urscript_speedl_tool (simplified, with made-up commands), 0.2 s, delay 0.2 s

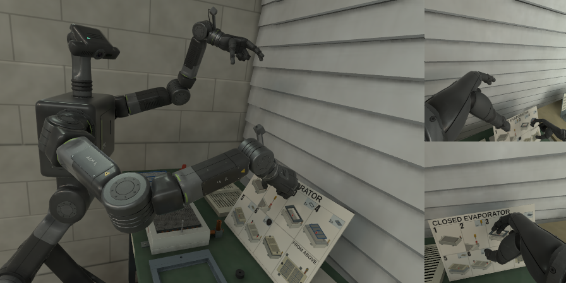R 231 336 739, 1 76 65, 100 0 -1, 46, tips 15 16 125, 23 77 125, 6 78 125, -10 40 66, -21 39 59. L 127 -39 1024, 41 67 -62, -91 26 -32, 96, tips 15 12 123, 23 -106 124, 6 -106 125, -10 -40 70, -22 -39 62. Base. Camera 609, 3 27 96, 99 -10 0

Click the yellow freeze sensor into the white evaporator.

right: speedl(in_tool([-0.002, 0.000, -0.001, 0.00, 0.00, 0.00]), a=5)
right: rq_move(131)
right: set_thumb([0.000, 0.000, 0.000])
right: set_index([0.000, 0.000, 0.000])
right: set_middle([0.000, 0.000, 0.000])
right: set_ring([0.000, 0.000, 0.000])
right: set_little([0.000, 0.000, 0.000])
left: speedl(in_tool([-0.134, 0.004, 0.025, 0.00, 0.00, 0.00]), a=5)
left: rq_move(48)
left: set_thumb([0.000, -0.048, 0.004])
left: set_index([-0.003, 0.045, 0.001])
left: set_middle([0.000, 0.045, 0.000])
left: set_ring([0.000, 0.000, 0.000])
left: set_little([0.000, 0.000, 0.000])
set_base([0.000, 0.000, 0.00])
